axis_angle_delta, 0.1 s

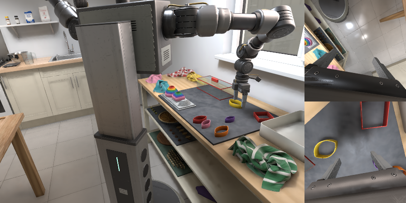R 400 -488 96, 0 0 -100, -91 -42 0, 91. L 380 507 499, 0 0 -100, 0 100 0, 110. Base. Camera -730 -452 589, 83 38 -40, 39 -92 -8

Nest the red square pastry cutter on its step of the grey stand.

right position: -1.3 -5.5 -0.8; rotation: -0.07 -0.03 -1.00 2.8
left position: 0.0 0.0 0.0
base: 0.0 0.0 0.0
